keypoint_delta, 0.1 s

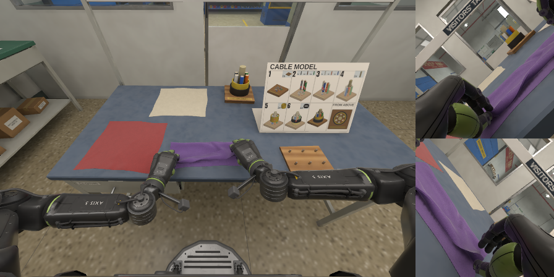R 112 486 356, -1 83 55, -41 -51 76, 19, tips 15 30 125, 21 64 126, 4 63 126, -12 63 121, -28 65 110. L -128 500 328, 1 78 63, -21 62 -76, 0, tips 16 -46 121, 22 -57 126, 4 -54 124, -13 -51 122, -28 -53 109. Base. Head 0 48. Camera 1321, 0 74 67, 100 0 0

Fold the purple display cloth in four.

R502491498502505489498503497t500500500i500501500m500501500r500502500l501502500 L500500500t502486494i498512495m501503499r500500500l500500500 B500500500
